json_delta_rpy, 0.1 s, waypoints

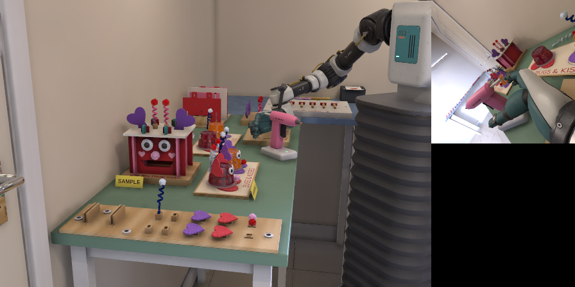R 402 -214 94, 24 97 -7, 97 -23 3, 96, tips 15 -12 123, 21 106 124, 4 105 125, -13 105 122, -28 100 104. Base. Camera 1199 1022 434, -42 -87 -27, -90 43 0

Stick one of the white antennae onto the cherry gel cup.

{"arm": {"position": {"x": -0.4, "y": -0.5, "z": 0.1}, "thumb": {"thumb_x": 0.0, "thumb_y": 4.0, "thumb_z": 1.0}, "index": {"index_x": 0.0, "index_y": -2.0, "index_z": 1.0}, "middle": {"middle_x": 0.0, "middle_y": -3.0, "middle_z": 0.0}, "ring": {"ring_x": 0.0, "ring_y": -2.0, "ring_z": 0.0}, "little": {"little_x": 0.0, "little_y": 2.0, "little_z": -1.0}}, "base": {"forward": 0.3, "left": 0.2, "turn_left": 0.0}}
